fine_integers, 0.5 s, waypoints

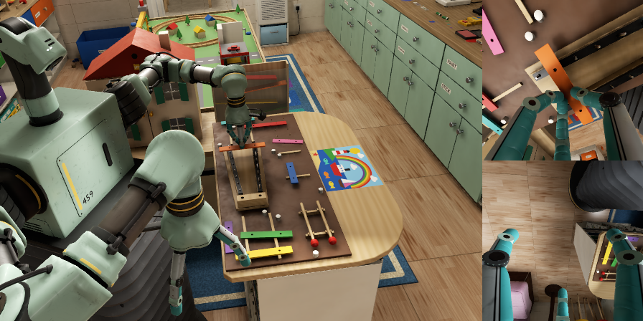R 427 -148 299, 0 0 -100, 0 100 0, 142, tips 0 -82 147, 71 41 147, -71 41 147. L 224 551 78, 2 1 -100, 44 -90 0, 7, tips 0 23 146, 5 -3 146, -5 -3 145. Base. Camera 701 -541 863, -33 74 -59, 93 35 -7
42698,-14788,29853,4,-31396,16,14210,0,-8182,14668,7068,4080,14675,-7070,4080,14674,22407,55095,7772,-30535,-7105,-390,720,0,2275,14613,515,-335,14595,-486,-336,14538,0,0,0

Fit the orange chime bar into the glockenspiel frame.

42710,-14789,29850,3,-31404,0,14210,0,-8180,14669,7067,4079,14675,-7068,4079,14675,22470,55099,6452,-30539,-7096,-389,1391,0,176,13591,-1867,1085,12529,1925,1093,12535,0,0,1
